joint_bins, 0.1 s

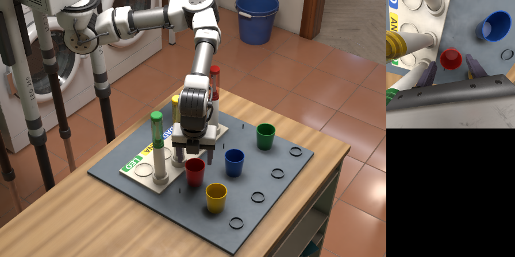R joints -37 103 96 102 77 91 -3, 715 -89 102, -8 13 -99, 87 49 -1, 69. Torso joints 666. Base. Camera 1347 -955 1151, -45 61 -66, 81 59 -1

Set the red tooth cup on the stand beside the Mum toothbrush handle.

128 127 129 128 129 127 128 159 128 128 128 128
